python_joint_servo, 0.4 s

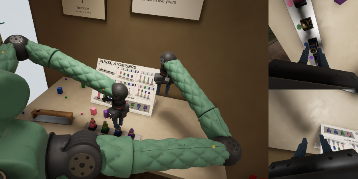R joints -24 82 45 114 92 -112 20, 529 -664 1032, 0 0 -100, 0 100 0, 40. L joints 112 -16 -100 103 -72 71 150, 393 -394 932, 0 0 -100, 58 -81 0, 25. Torso joints 564. Base. Camera -342 -317 1638, 82 -17 -54, -16 -99 6
right.servo_j([-0.419, 1.434, 0.791, 1.998, 1.600, -1.952, 0.353])
right.gripper.move(0.040)
left.servo_j([1.953, -0.272, -1.737, 1.802, -1.261, 1.233, 2.612])
left.gripper.move(0.025)
torso.move(0.564)
base.move(0.000, 0.000, 0.000)

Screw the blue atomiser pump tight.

left.servo_j([1.904, -0.265, -1.709, 1.801, -1.303, 1.281, 2.144])
left.gripper.move(0.008)
